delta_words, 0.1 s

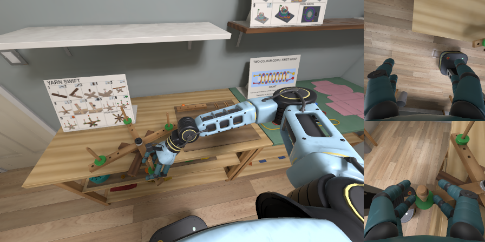R -119 467 191, -63 73 -28, -40 1 92, 52, tips 19 -34 131, 19 35 131, -19 26 132, -19 -26 132. L -611 309 105, 0 100 0, 94 0 33, 112, tips 19 66 131, 19 -66 131, -19 -66 131, -19 66 131. Base. Head -19 46. Camera 592, 0 73 69, 100 0 0

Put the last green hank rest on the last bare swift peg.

R right 1 down 8 tipaway 0t500500500i500500500m500485496r500516496 L right 0 B500500500 E500500
